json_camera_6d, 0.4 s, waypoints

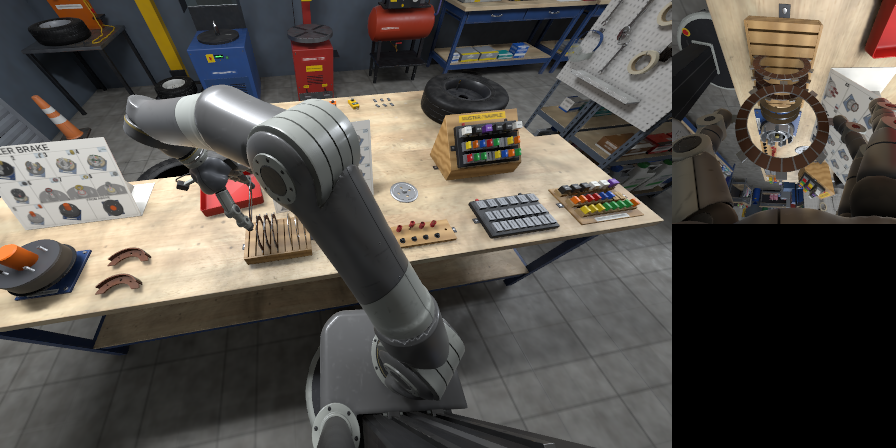R -258 -65 674, 36 49 80, -17 -80 57, 134, tips 0 -82 176, 30 111 168, 0 76 178, -30 111 167. Camera 745, 0 -58 -82
{"arm": {"position": [-0.258, -0.065, 0.674], "rotation": [-0.916, 0.342, 0.208, -0.171, -0.804, 0.569], "gripper": 0.134, "thumb": [0.000, -0.082, 0.176], "index": [0.030, 0.111, 0.168], "middle": [0.000, 0.076, 0.178], "ring": [-0.030, 0.111, 0.167]}}

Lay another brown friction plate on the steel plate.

{"arm": {"position": [-0.145, -0.069, 0.686], "rotation": [-0.979, 0.063, -0.195, -0.165, -0.804, 0.572], "gripper": 0.120, "thumb": [0.000, -0.078, 0.177], "index": [0.030, 0.111, 0.167], "middle": [0.000, 0.070, 0.179], "ring": [-0.030, 0.110, 0.167]}}
